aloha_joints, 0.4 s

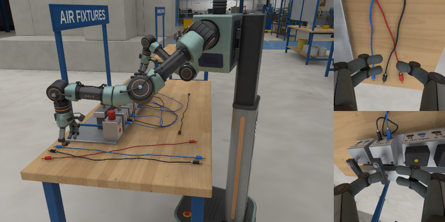R joints 31 -9 98 -24 -109 -106, 600 -246 181, 32 -24 -92, -9 96 -28, 23, tips 0 -21 130, 12 19 131, -12 20 131. L joints 35 39 55 37 -96 -96, 536 545 60, 2 -10 -99, -25 96 -10, 23, tips 0 21 130, 12 -20 131, -12 -20 130. Torso joints 741. Base. Camera -233 1288 584, 37 -85 -37, -92 -39 -1
[0.607, 0.676, 0.959, 0.645, -1.680, -1.678, 0.18, 0.000, 0.021, 0.130, 0.012, -0.020, 0.131, -0.012, -0.020, 0.130, 0.537, -0.151, 1.717, -0.411, -1.898, -1.857, 0.18, 0.000, -0.021, 0.130, 0.012, 0.019, 0.131, -0.012, 0.020, 0.131, 0.741, 0.000, 0.000, 0.000]

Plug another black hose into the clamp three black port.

[0.586, 0.683, 0.997, 0.658, -1.691, -1.660, 0.19, 0.000, 0.021, 0.130, 0.012, -0.020, 0.131, -0.012, -0.020, 0.130, 0.529, -0.141, 1.735, -0.399, -1.906, -1.859, 0.19, 0.000, -0.021, 0.130, 0.012, 0.019, 0.131, -0.012, 0.020, 0.131, 0.741, 0.045, 0.057, -0.073]
